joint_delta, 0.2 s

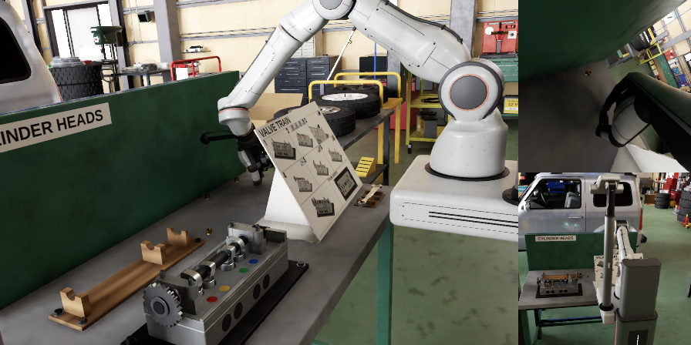R joints 1 48 89 -66 62 79, 665 -143 14, -25 -6 -97, 36 -93 -4, 0, tips 25 51 154, 26 81 156, 9 63 93, -14 58 83, -31 58 75. Torso joints 570. Base. Camera -12 1051 476, 47 -83 -29, -88 -48 -6

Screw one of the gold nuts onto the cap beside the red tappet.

R460468529504516496500t500502500i500498500m500500503r499501502l500500501 B500500500
